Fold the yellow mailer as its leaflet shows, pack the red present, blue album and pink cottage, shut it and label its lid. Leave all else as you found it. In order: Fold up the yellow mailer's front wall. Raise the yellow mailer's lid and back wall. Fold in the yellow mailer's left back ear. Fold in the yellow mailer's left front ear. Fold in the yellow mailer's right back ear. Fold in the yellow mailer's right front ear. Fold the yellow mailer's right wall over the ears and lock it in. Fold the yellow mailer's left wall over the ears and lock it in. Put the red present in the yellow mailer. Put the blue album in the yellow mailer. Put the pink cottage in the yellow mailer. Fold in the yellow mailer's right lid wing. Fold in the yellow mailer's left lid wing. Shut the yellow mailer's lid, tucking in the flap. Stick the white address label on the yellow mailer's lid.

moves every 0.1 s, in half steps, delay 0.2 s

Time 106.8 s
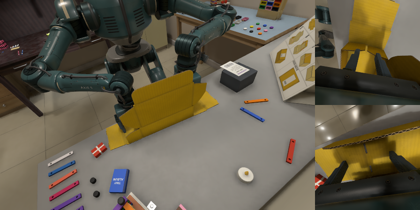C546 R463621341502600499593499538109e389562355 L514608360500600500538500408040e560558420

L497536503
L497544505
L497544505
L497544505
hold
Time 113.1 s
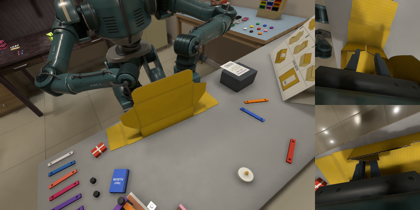C546 R468618352498600504592500538014e395569357 L514608360500600497539497408038e560559420

R504504510
hold
hold
R503494482499500498487 L502544506
R504478462495500497500 L502544509
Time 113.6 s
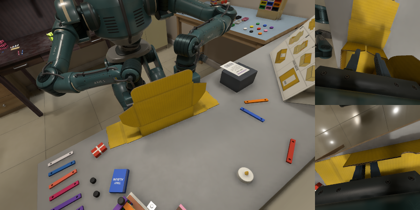C546 R468618354498600504593500538013e395569357 L514608360500600497538497408038e560559420

R502452453493500498500
R497434457
R486432462
R468446467500500500500
R444472464
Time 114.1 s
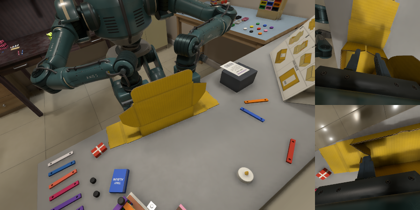C546 R467604344500600500593500538000e395562355 L514608360500600497538497408038e560559420

R425496459
R415512460
R413520464e421496516
R416532467e426498519
R421542471
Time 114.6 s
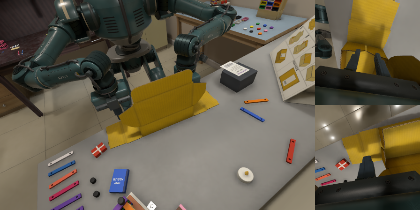C546 R447602335500600499593500538000e377560357 L514608360500600497538497408038e560559420

R431552473
R444556475
R461556483
R481548490
R492528494
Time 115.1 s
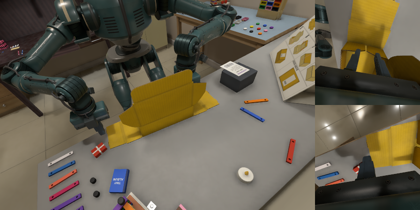C546 R429615328500600499592500538000e363563363 L514608360500600497538497408038e560559420

hold
R503502497
hold
hold
hold
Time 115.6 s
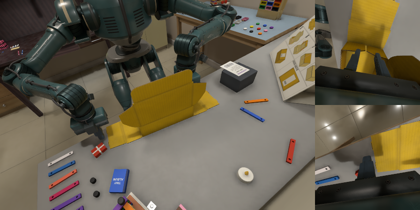C546 R428618328500600499593501538000e363564363 L514608360500600497538497408038e560559420

R502504496
hold
R503504497
hold
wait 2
R503516500500502500500
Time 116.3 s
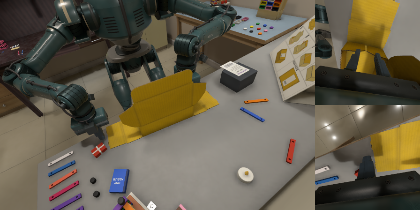C546 R428619328500600499593501538000e363564363 L514608360500600497538497408038e560559420

R504526502500504500500
R508520503
R511508504
R517506504
R517506504
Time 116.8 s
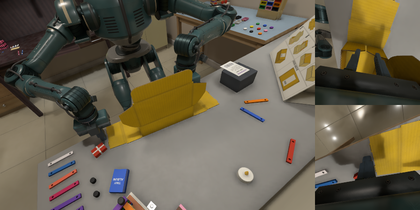C546 R430621329500600499593501536000e364565363 L514608360500600497538497408038e560559420

R514506504
R510504502
R510500502503498497500
R510494502506498492500
R510488502510500478500
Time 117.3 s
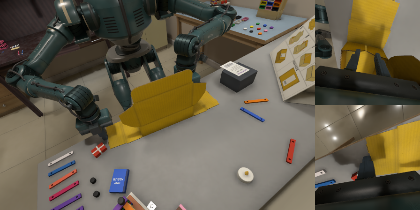C546 R430621329499600499593501536000e365566363 L514608360500600497538497408038e560559420

R513488502515500463500
R514486504519500455500
R518482505519500455500
R526478509515498460500e476500515
R536478511512498468500
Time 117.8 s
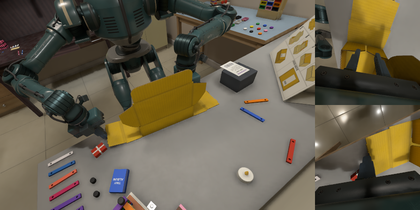C546 R432616329533594512587465534000e356566368 L514608360500600497538497408038e560559420

R550492515507498481500
R556514515
R539530508498500504500
R522540504496500511500
R524540509498500510500
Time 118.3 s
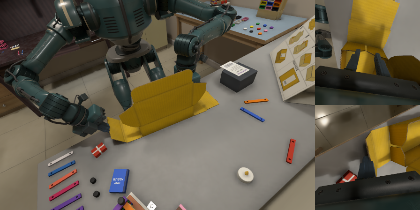C546 R441615332541590515584456533000e358568368 L514608360500600497538497408038e561559420

R532534512
R522506504501500502500
R511480501502500496500
R515466502503500492500
R525458507505500488500
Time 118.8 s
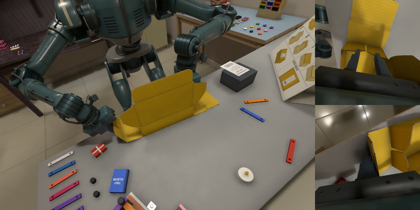C546 R445618334540591515584458533000e361570366 L514608360500600497538497408038e561559420

R539456511507500486500
R551458516507500483500
R554470516505500485500
R550484515505500488500
R531494508503500492500
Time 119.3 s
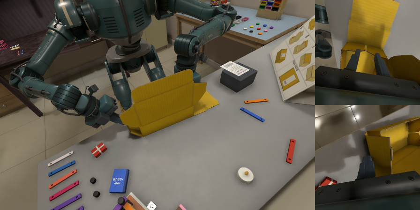C546 R455607338551584519578446531000e364570365 L514608360500600497538497408038e560559420

hold
R503502497
hold
R502504496502500499540
R498508494503500495540
R491512492503502492540
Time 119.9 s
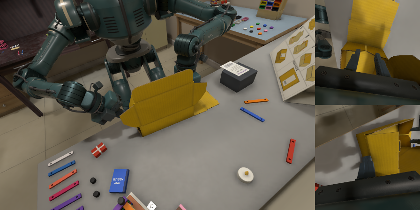C546 R459606339554581521576442530001e365571365 L514608360500600497539497408038e561559420

R488514489505500490540
R488514489505500488500
R486514491505500488500e481502511
R485516492505500490500
R486516491505500490500
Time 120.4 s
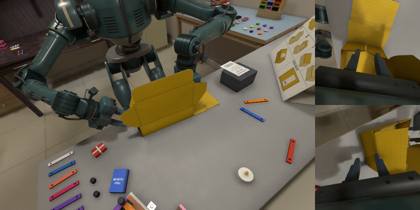C546 R455609337563574524569433528050e361572368 L514608360500600497539497408038e560559420

R492514494505500490500
R513504502502500499500
R536494511498500507500
R550488518496500511500
R553488518496500514500
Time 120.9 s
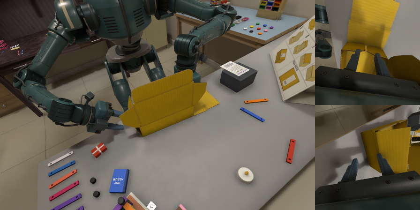C546 R457609338565572525566430527049e361573368 L514608360500600497539497408038e561559420

R557492519496498520500
R558500524492498528500 L495546507
R550506520489498533500
R533516514486498542500
R510518499476502542500
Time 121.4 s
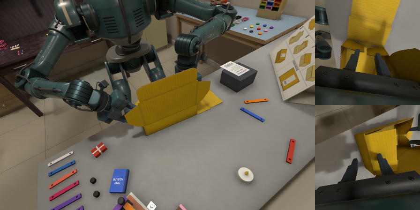C546 R467606342548586520579448532049e373569361 L515608360502600498539497408040e561559420

R506520495468504536500
R506520489461504529500
R505520482456504525500
R504518478453506519500
R505516475454506511500
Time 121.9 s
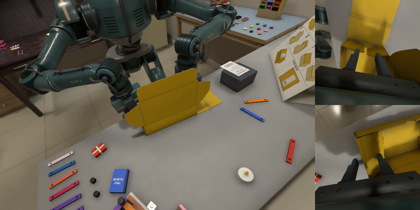C546 R469609341520597489591486539050e385564356 L515608360501600497539497408041e561559421

R500514473453506501500e500498500
R499512472451504492500
R498510470451502487500
R498508473457502484500
R500506482475502490500
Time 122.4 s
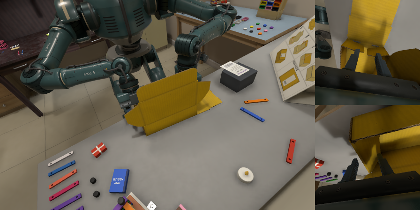C546 R470612336521583447593501538050e384565357 L515608360501600497539497408041e561558420

R499506490492500497500
hold
hold
hold
R498506494501502502460
R495506494500502500460
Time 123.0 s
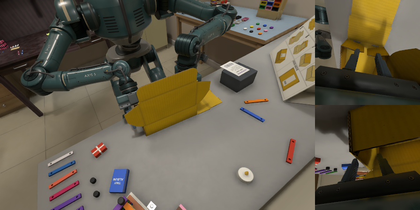C546 R470612334525575439593500537050e382567358 L515608360501600497539497408041e561558420

R492506494500500500460
R491504492500500503461
R491502492
R491502492
R488502489
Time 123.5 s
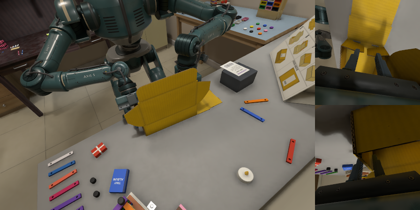C546 R469613334525575439593500538013e381567358 L514608360500600497539497408041e560559420

R487502488
R484504488
R483504486
hold
hold
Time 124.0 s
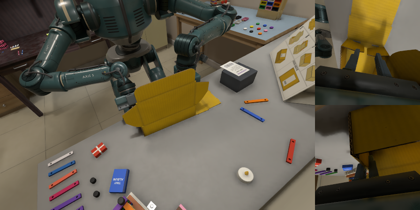C546 R468613334526575439592499538008e380567358 L514608360500600497538497408041e560559420

hold
R487524488500504503507
R487542488
R487556488
R488560492502502506507e501514504
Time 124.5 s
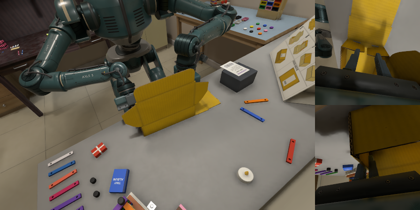C546 R468613334527574439592498538009e379568359 L514608360499600497538497408040e560559420

R487556498
R490556501
R490554501
hold
hold
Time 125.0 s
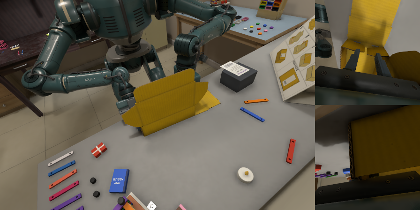C546 R468618334526575439592499538009e380569359 L514608360500600497538497408040e560559420

R490548498
hold
hold
R490552498497502503509
R489556499
hold
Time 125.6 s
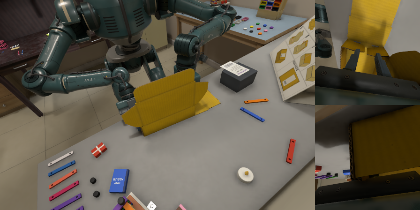C546 R468618334525576441593499538009e380569359 L514608360500600496538497408040e560559420

hold
hold
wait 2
R492538494490502501490
R495522494
R496508493
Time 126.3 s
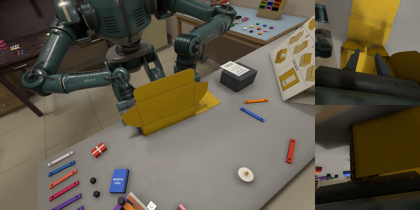C546 R468619334525577442593499538009e380569359 L514608360500600497538497408040e560559420

R499496490
R499492490
hold
hold
hold
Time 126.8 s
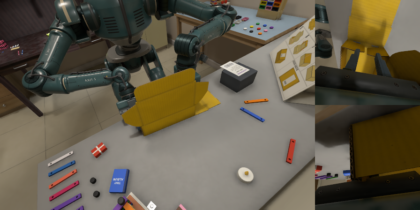C546 R468618334524577441593500538008e380569359 L514608360500600497538497408040e560559420

R498508491492502497509
R496516493
R493526495493502501500
R490536498e498510504
R489546499
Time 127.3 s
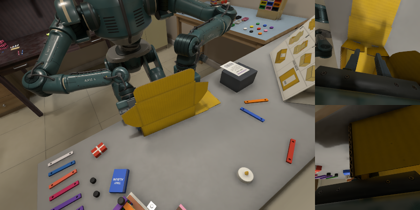C546 R468618334525576440593499538009e380570359 L514608360500600497538497408040e560559420

R487554501
R487554501
hold
hold
hold
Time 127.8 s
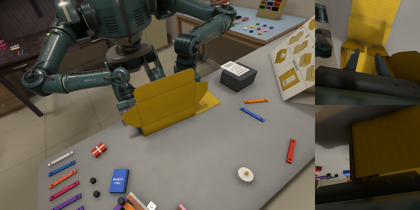C546 R468618334525577441593499538009e380569359 L514608360499600496538497408040e560559420

hold
R487556498
R487560498
R487562498
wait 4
R493544495
R496526495
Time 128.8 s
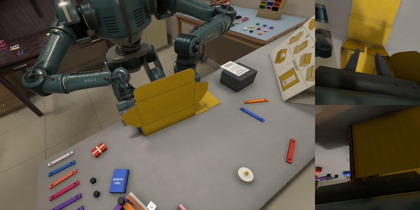C546 R468619334525577442593499538009e380569359 L514608360500600496538497408040e560559420

R502510493
R505498493
R505496493
R505500493494502500509
hold
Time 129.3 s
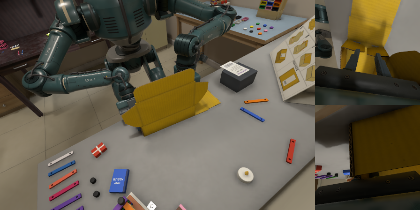C546 R468618334525576440593499538009e380570359 L514608360500600497538497408040e560559420

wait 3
R505504496498502501500
hold
hold
R503514497 L506544510
R500524497e504504502 L509544511
R497536500 L512544514
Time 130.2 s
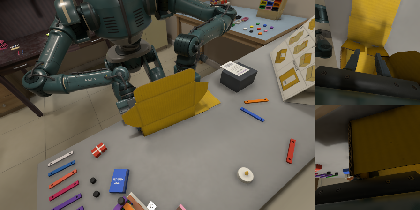C546 R468617333525575439593500538009e380570359 L514608360500600497538497408040e560559420

R494544500 L515544514
R492552499
R492558499
R492558499
hold
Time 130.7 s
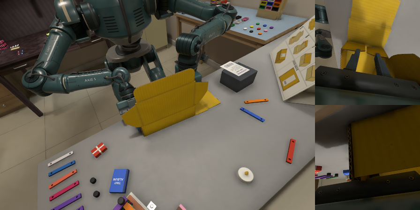C546 R468618334525577441593499537009e380569359 L515608360499600496538497408039e561559421

hold
hold
hold
L506544510505500506500
L508544509502500514500
L508544509500500518500
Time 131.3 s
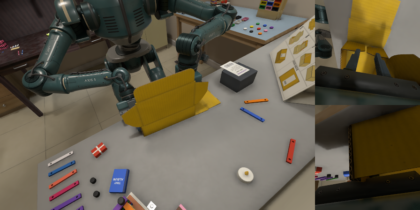C546 R468619334525578442593499537009e380569359 L515608360497600496538497408039e562559422

L508544509499500520500
L505542509500500518500
L505542509500500516500
L505542509504500510500
hold
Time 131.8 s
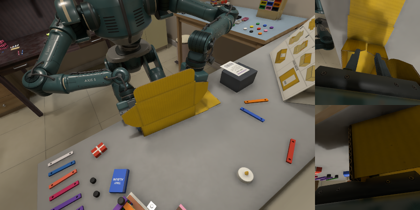C546 R468619334525578442593498537009e380569359 L516608361478597488538497408039e567562430

hold
R496554498490502501506
R503554500
R507554502
R511554504
R513550502486502499500
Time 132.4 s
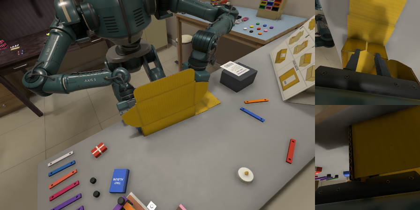C546 R468619334525578442593499537009e381570359 L516608361477597488538498408039e567562431

R513548502482502497500
R513546499479502497500
R513544499478502496500
R513542499478502496500
R514542501478502496500
R514542501478502496500
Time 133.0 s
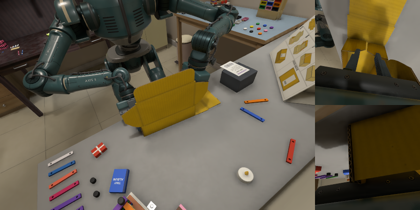C546 R468618333526574438593499537009e380571360 L516608361477597488538498408039e567562431

R514542501480502496500
R513544502482502497500
hold
hold
R508538506493502504504 L502542506507500499506
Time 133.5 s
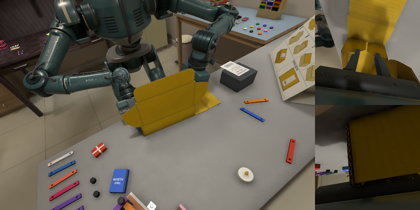C546 R468617332528569433593499538009e380571360 L516608361477597488538498408039e567562431

R504526505499502508500e517500496
R501514504505502512500e518492493 L504538507
R498502504508502515500 L504534507
R497498503505502512500
R498502501 L501534507
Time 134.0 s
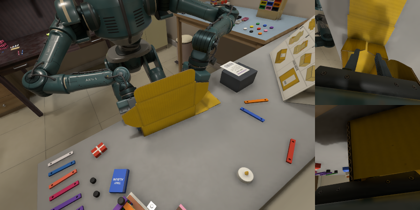C546 R468617333525573436593501538009e381569359 L516608361477596488538498408041e567562431

hold
hold
hold
R496518498503502503507
R494530500
R493536501
